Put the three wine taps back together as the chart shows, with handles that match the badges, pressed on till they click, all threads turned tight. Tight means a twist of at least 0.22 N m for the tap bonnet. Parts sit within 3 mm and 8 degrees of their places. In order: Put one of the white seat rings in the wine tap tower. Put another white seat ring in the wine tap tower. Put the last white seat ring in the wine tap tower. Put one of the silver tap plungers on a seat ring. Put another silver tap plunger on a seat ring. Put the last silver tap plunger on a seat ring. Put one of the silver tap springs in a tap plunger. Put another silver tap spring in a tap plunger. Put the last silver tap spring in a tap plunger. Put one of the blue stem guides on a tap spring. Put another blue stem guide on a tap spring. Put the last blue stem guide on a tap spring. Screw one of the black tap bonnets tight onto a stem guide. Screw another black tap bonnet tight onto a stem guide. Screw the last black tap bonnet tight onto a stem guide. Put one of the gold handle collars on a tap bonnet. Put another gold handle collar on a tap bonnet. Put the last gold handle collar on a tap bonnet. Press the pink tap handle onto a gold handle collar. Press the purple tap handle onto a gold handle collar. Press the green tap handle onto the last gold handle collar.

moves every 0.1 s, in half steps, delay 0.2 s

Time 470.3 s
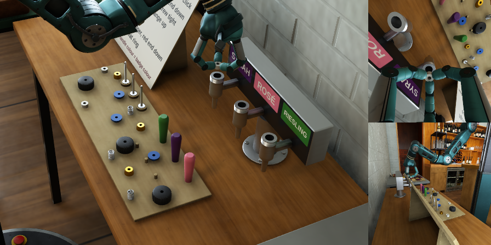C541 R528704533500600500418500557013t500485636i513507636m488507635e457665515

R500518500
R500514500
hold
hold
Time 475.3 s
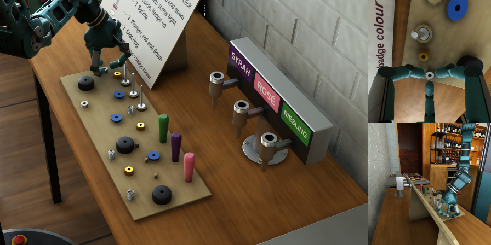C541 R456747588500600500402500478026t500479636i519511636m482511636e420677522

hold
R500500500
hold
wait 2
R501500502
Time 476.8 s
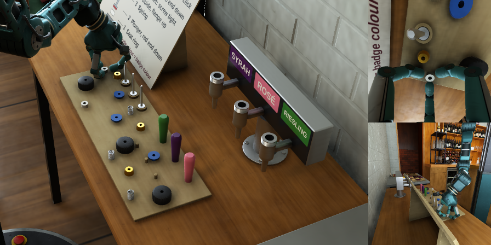C541 R456748588500600500402500478024t500481636i518510636m482510636e420677522

Rt500499500i499500500m501500500
Rt500501499i497498498m503498498
Rt500503498i494497496m505497496
Rt500504498i493496496m506496496
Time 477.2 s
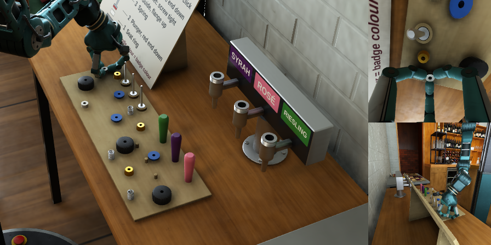C541 R456748588500600500402500478017t500484636i515509636m486508636e420677522

Rt500504498
hold
hold
R502474499500502500500
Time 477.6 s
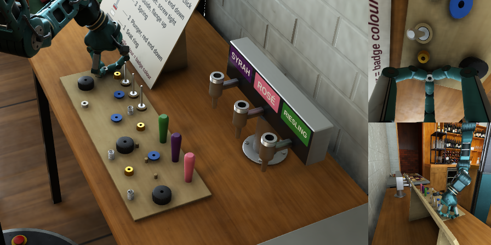C541 R456748588500600500402500478013t500485635i513508635m487507635e420677522

R506448494500506500500
R522430479500512500500
R539424461500516500500
R553428449500518500500
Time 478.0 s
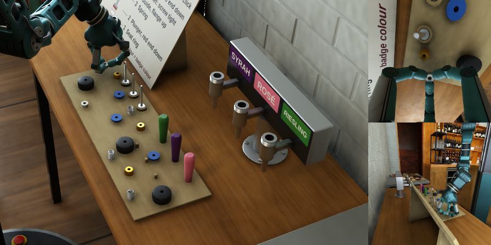C541 R457741587500600501402500481013t500485635i513508635m487507635e420677520

R562438441497518499500
R566448436497520499500
R569452437498520501500
R571456436500520500500
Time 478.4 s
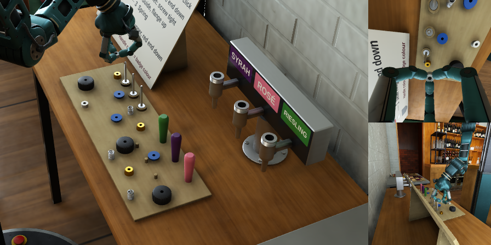C541 R469727576500600500400500494013t500485635i513508635m487507635e423679515

R571458433500518500500
R572460430499518498500
R573462432499520498500
R574464434499520498500
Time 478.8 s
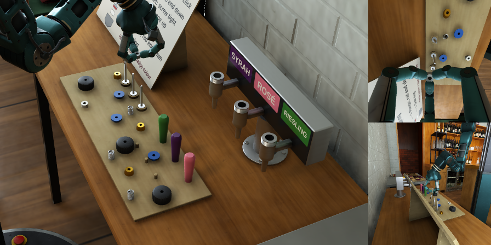C541 R484717562500600501400500509013t500485635i513508635m487507635e428678512

R573466432498520501500
R573466432498518501500
R575468431499518498500
R574470429499520498500
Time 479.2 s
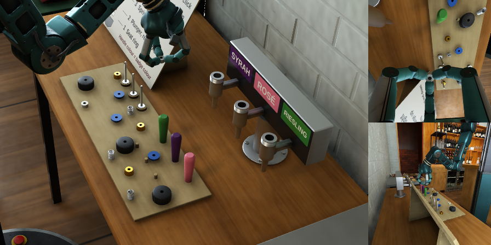C541 R499710547500600501403499523013t500485635i513508635m487507635e437676511

R574472429499520498500
R575472431500520500500
R576474430500518500500
R575476428499518498500
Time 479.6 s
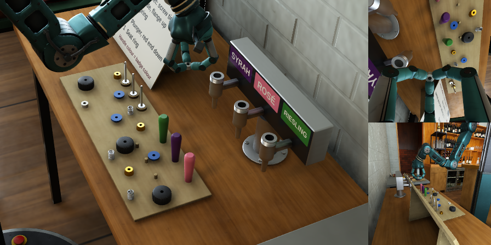C541 R515704532500600500407500537013t500485635i513508635m487507635e447673509

R575478428499520498500
R574482429499520498500
R571488433499518498500
R553506452500512500500
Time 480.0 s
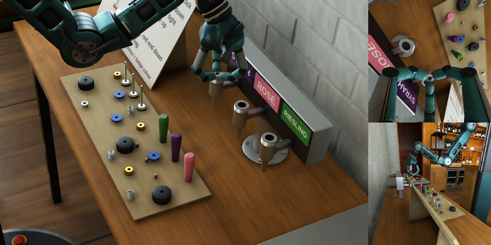C541 R531699517500600501413500550013t500485635i513508635m487507635e459666506

R532518472500508500500
R511518488
R502510496
R498504501499500498500
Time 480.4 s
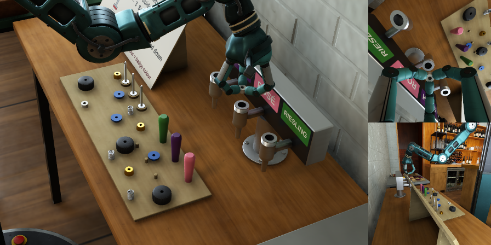C541 R540700507499600501418499557013t500485635i513508635m487507635e465663503

hold
hold
hold
hold
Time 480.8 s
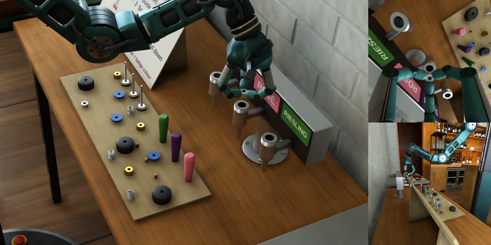C541 R540701507500600500418500557013t500485635i513508635m487507635e464663503

R500514500
R500526500503500501500
R500530500
R500524500
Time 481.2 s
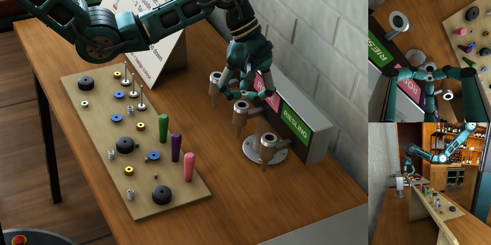C541 R540704507500600501418499557013t500485635i513508635m487507635e464663503

R500520500
R500514500
hold
hold
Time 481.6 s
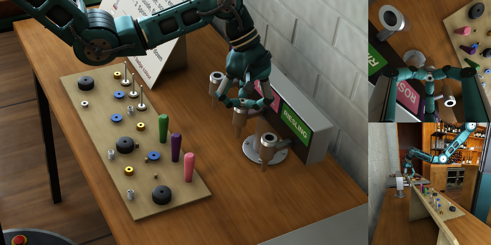C541 R540708507500600501418499557013t500485635i513508635m487507635e463664502

hold
R500500500t500502499i497498498m502499499
Rt500499500i499500500m501500500
Ri501500500m499500500
Rt500498500i502501500m499501500
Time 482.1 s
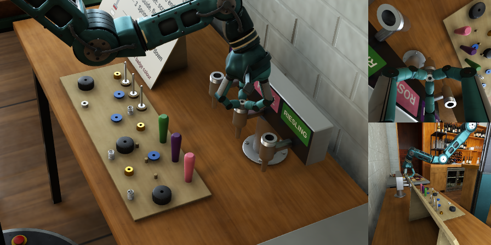C541 R540709507500600501418499557013t500485635i513508635m487507635e463664502

Rt500498500i502501500m498501500
Rt500498500i502501500m498501500
hold
hold
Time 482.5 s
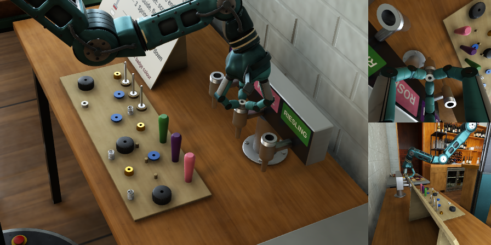C541 R540709507500600501418499557018t500483635i515509636m485508635e463664502

hold
hold
Rt500499500
R492490503500498500500t500498500i502501500m498501500
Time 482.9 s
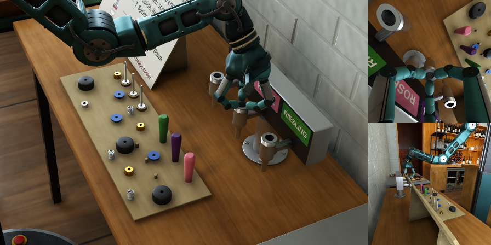C541 R540709507500600501418499557020t500482635i516509636m484509635e463664502

R481470507500496500500t500497501i502501501m498501501
R456466521500492500500m498501501
R424478534500488500500
R404494542498486501500
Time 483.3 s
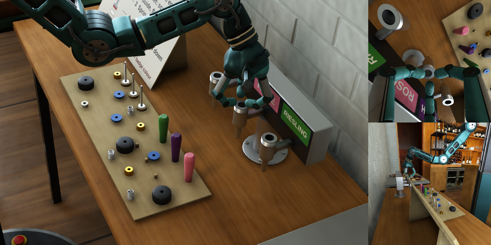C541 R538704509500600501417499555024t500480636i517510636m483510636e460666503

R398504544498484501500
R398510544500484500500
R399516546501484502500
R399518546499484503500
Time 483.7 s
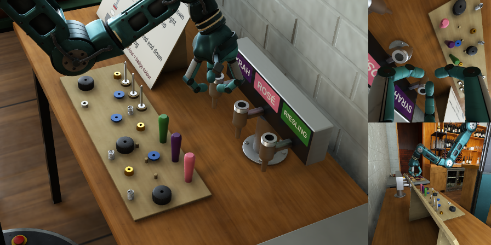C541 R518703518501600501411500546025t500479636i518510636m482510636e444675504

R400520545499484503500
R400522545501486502500
R400524545501486502500
R402526544500484500500
